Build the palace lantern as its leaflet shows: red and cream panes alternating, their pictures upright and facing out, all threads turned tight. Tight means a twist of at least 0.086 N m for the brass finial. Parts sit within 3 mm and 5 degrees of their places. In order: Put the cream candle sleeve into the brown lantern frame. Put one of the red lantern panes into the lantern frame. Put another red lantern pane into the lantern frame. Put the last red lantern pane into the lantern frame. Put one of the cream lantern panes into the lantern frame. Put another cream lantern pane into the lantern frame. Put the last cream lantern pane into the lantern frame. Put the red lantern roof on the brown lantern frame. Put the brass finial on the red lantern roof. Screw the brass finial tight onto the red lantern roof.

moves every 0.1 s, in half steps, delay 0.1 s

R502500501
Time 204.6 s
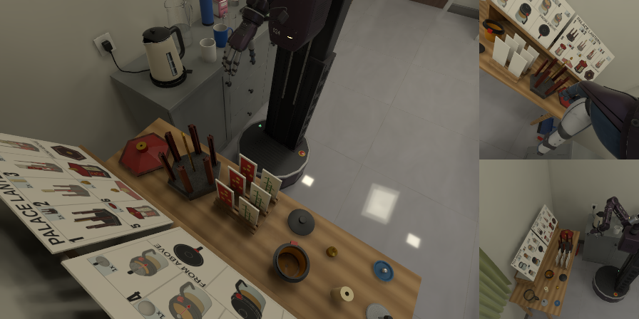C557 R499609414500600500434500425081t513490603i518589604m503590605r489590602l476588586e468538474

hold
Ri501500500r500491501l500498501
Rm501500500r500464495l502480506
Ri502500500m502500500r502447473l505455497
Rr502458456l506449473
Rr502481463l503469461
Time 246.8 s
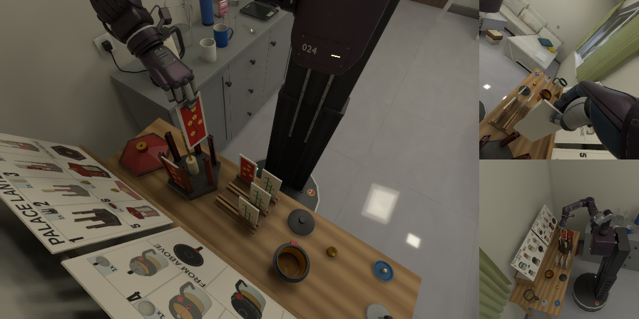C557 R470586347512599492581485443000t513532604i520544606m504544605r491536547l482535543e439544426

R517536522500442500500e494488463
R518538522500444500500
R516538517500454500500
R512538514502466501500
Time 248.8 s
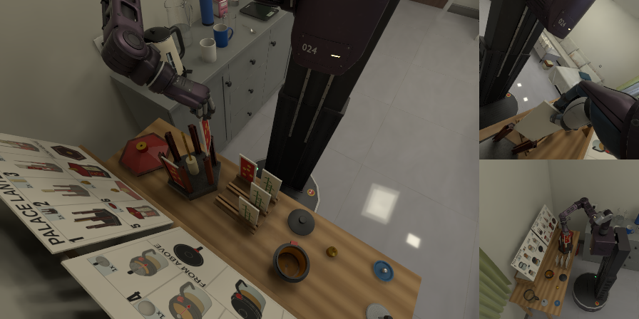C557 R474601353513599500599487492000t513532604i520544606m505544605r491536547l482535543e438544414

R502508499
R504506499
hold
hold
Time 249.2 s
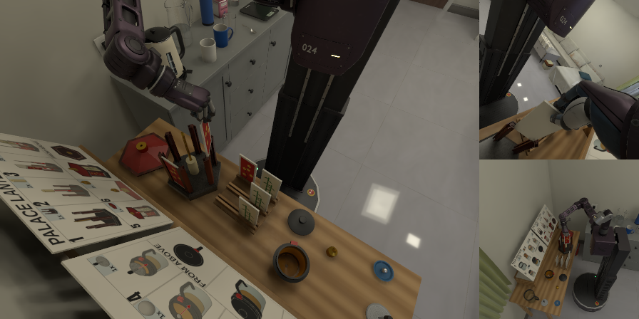C557 R475602352513599500599487492000t513532604i520544606m505544605r491536547l482535543e438544414

R502498501
hold
hold
R502514501
R502530501
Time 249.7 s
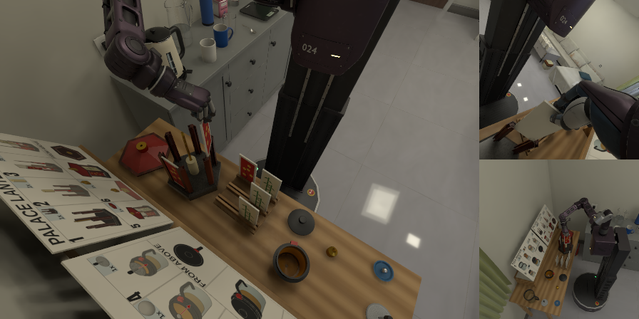C557 R475602353513599500599487492000t513532604i520544606m505544605r491536547l482535543e438544414

R502552501
R502566501
R502578501
R502584499
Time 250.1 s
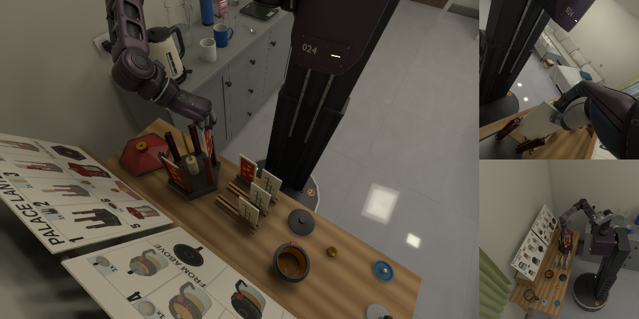C557 R474614353513599500599487492000t513532604i520544606m505544605r491536547l482535543e437548411

R502584499
R502582501e502544480
R502568501
R502552501
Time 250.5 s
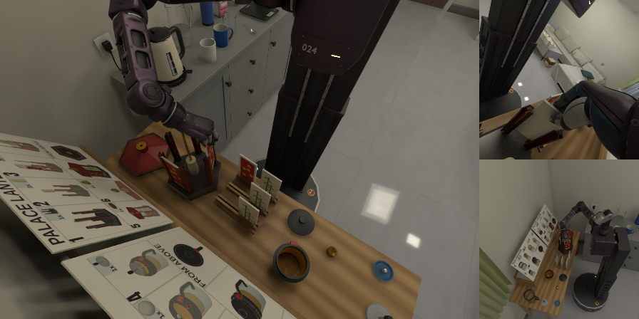C557 R474630353513599500599487492000t513532604i520544606m505544605r491536547l482535543e437556406

R502534501i498491496m500495497
R502524501
R502512501
hold
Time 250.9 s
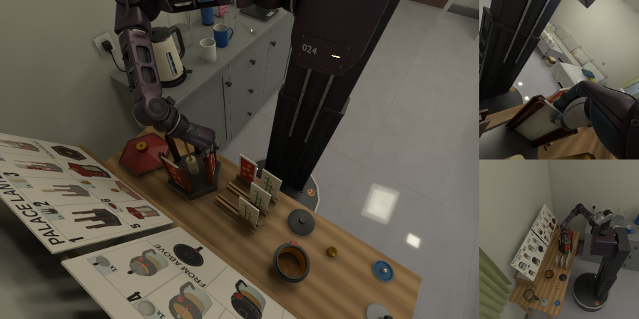C557 R474637353513599500599487492000t513532604i521544605m505544605r491536547l482535543e438559405

hold
hold
Rt501507498i498495499m500497499
Rt501500500i500499500m500499500
Rt500498500i500502500m500502500
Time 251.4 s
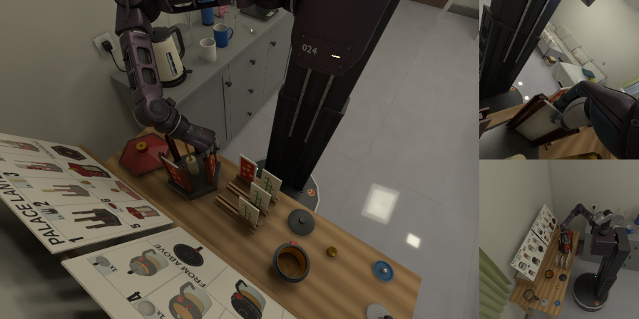C557 R474637353513599500599487492001t513531605i521544606m505545605r491536547l482535543e438559405

Rt500496500i501506500m500504500
Rt500490500i500513499m500511500r500500501l500500501
Rt500486499i500519497m500514500r500500503l501497503
R502500499t499491500i499514499m500510500r500499503l500499503
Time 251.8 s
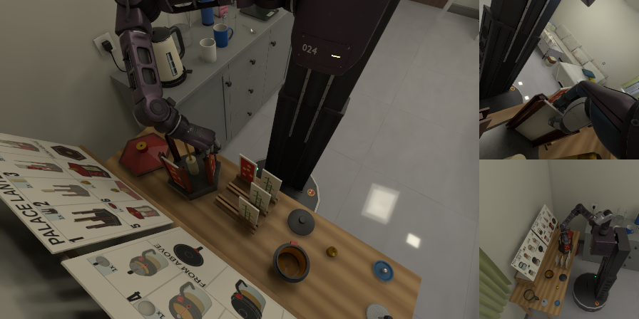C557 R474637353513599500599488492021t513522605i521554606m505555605r491536548l482534544e438559405

Ri499506500m500505500r500498505l501498503
Rr500498504l500500504
Rt500501500r500500503
Rr500500502
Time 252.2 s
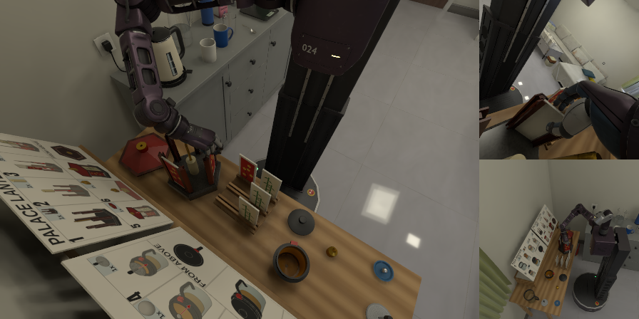C557 R474637353513599500599488492030t512518605i520561606m505560605r492534553l482533549e438559404

R502498501r500500502l500500501
R502488501
R502470501
R509454498500494500500l501500501
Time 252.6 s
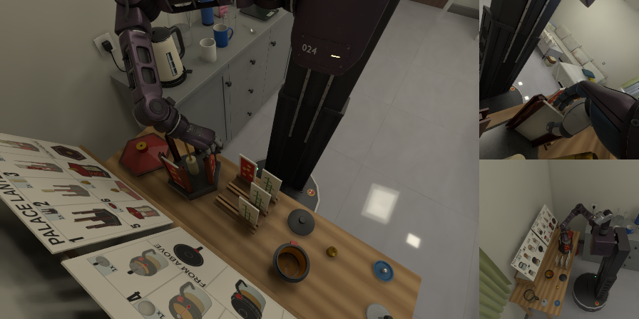C557 R474635353513599500599488492029t512519604i520561606m505560605r492534555l482533549e438558406

R520444497500484500500
R533454493500470500500
R547476489500456500500e505488441
R558496486501446498500
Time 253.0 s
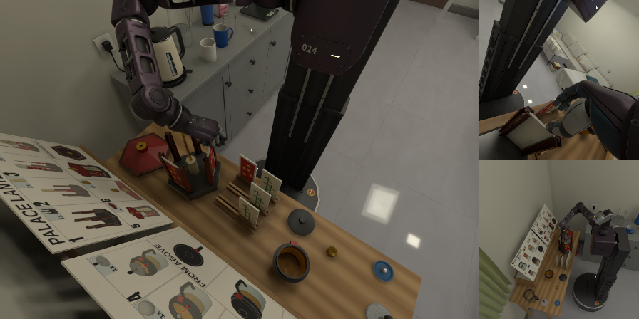C557 R480627352512599502599488510029t512519604i520561606m505560605r492534555l482533550e438555401

R560504487501442498500
R560506489501444498500
R559508491501444498500
R559510491501444498500e532506414
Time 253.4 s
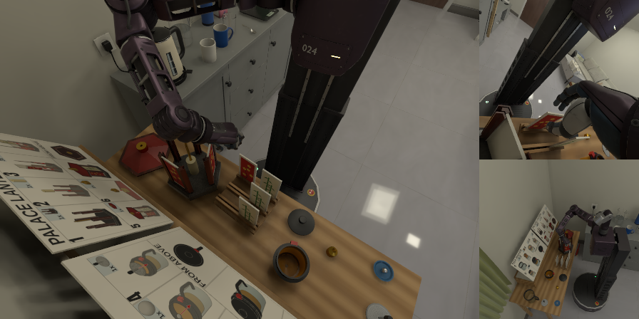C557 R491628349512599507587486547029t512519604i520561606m505560605r492534555l482533550e442556384

R560514489501444498500
R553518489500450500500
R545522490500460500500
R531520495500472500500
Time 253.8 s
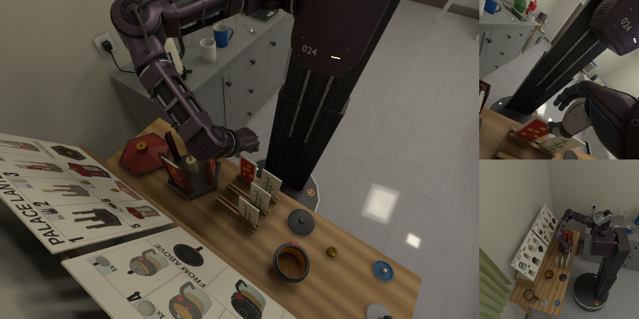C557 R501631347509599511566486574029t512519604i520561606m505560605r492534555l482533550e450559368

R517512499
R506506500
hold
hold
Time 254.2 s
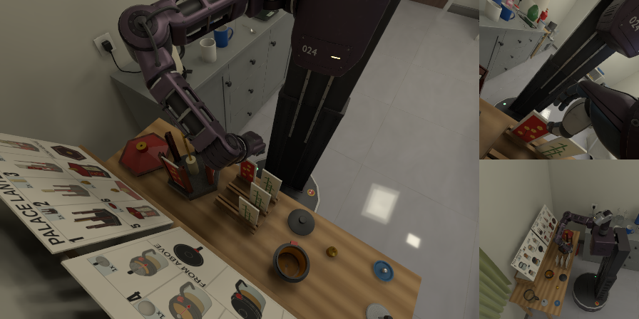C557 R503633347509599512561485578029t512519604i520561606m505560605r492534555l482533550e452561366

hold
R504512501t500505500i500494500m500495500
R506526502
R506536502t500505500i500494500m500495500e512518489
R504536499t500503499i500497499m500499499
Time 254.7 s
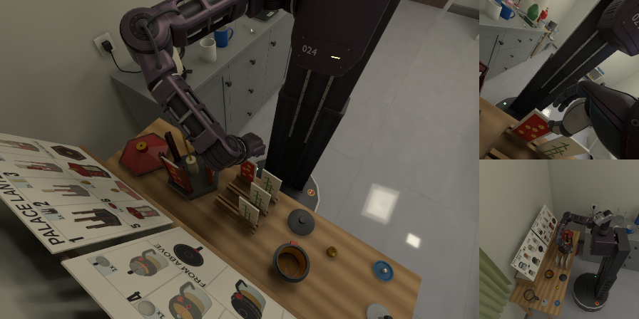C557 R504637347509599512561485578021t513523604i520555606m505556605r492534555l482533550e453563365

R504534499t501507498i499495499m500497499r500500499l500500499
R504530501t500501500i500499500m500499500r500499500
R502516501t500505499i500497499m500497499r500500499l500500499
Rt501509498i500496499m500495499r500500497l500500498
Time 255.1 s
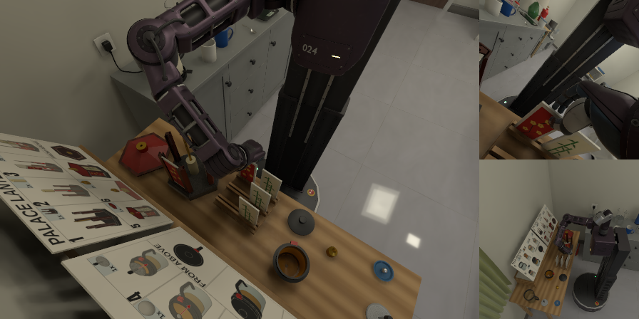C557 R504643347509599512561485578013t513527604i520552605m505553605r492534555l482533549e454566364

R502500501t500498501i500502501m500501501r500500501l500500501
Ri500504501
R504500501500498500500r500500502
R502498501
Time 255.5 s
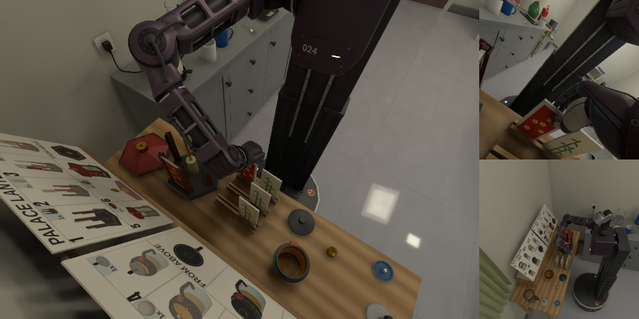C557 R504643347509599512561485578014t513527604i520553605m505553605r492534555l482533550e454567364

hold
hold
Rt500506500i500495500m500495500
hold
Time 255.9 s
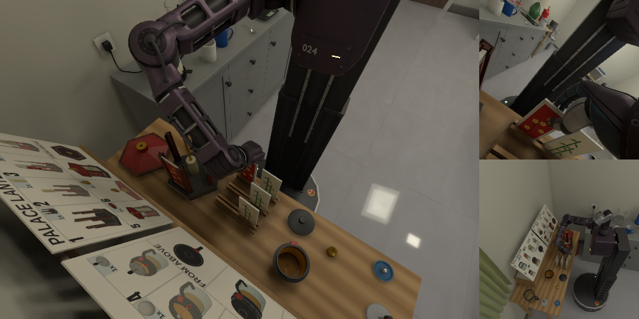C557 R504643347509599512561485578016t513526605i520553605m505554605r492534556l482533550e454566364

Ri500495500m500494500
Rt500505500i500494500m500494500
Rt500505500i500495500m500494500
Ri500494500m500495500
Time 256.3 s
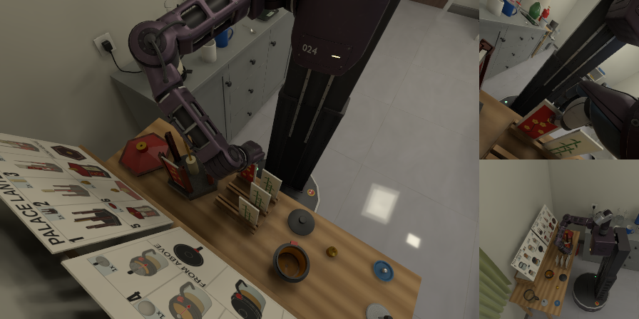C557 R504643347509599512561485578002t513532605i520547606m505546606r492534556l482533550e454566364

Rt500506498i499498499m500498498r500500499l500500499
Rt501511495i499496497m499496496r500500498l500500498
Rt502516493i498494497m499494496r500500497l501500498
R504500501t501514494l501500498
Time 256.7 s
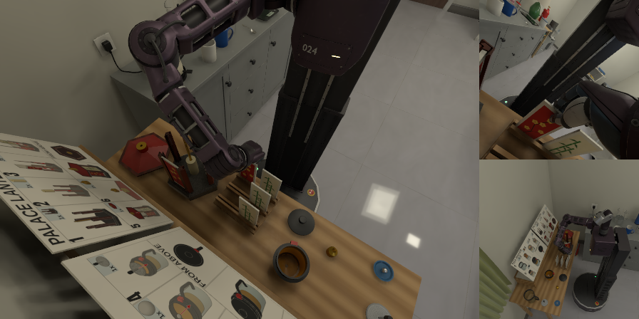C557 R504643347509599512561485578000t513533604i520546605m505546605r492534554l482533549e454566364

R504488501i498493497m500493497r500500498l501500498
R504470501i498492497m500492496r500500498
R502440501r500500498l500500498
R502414501e486436506
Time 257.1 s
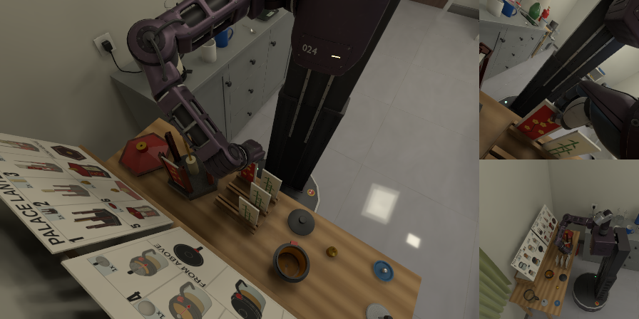C557 R504640347509599512561485578000t513533604i519545605m506545605r492534552l483533547e453563365

R502394501i499493497m499493497r500500498l500500498e489414503
R504386501
R499384504500506500500t502514495r500500498l500501498e484426526
R491386508500514500500e476434545
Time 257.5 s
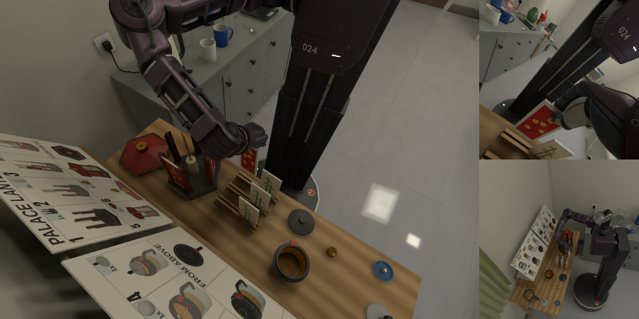C557 R504619347509599511561486578000t513533604i519545605m506545605r492534549l482533545e450547367

R478398517502528501500e467444567
R465420527502544499500r500501499l500501499e460462592
R455444532502554499500
R450468533500558500500
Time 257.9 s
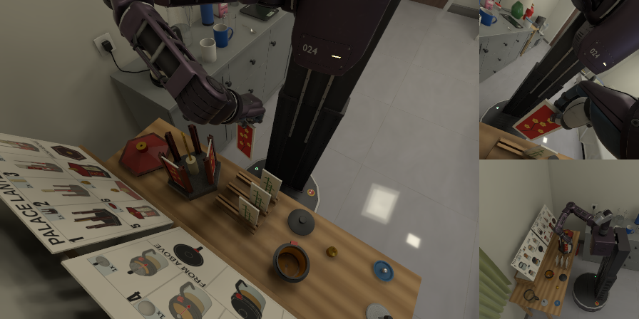C557 R498600350511599509577486562000t513533604i520545605m506545605r492534548l482535543e443539384

R453482532500560500500
R453492532502558501500r499501499
R453494532502558501500
R452496534502558501500
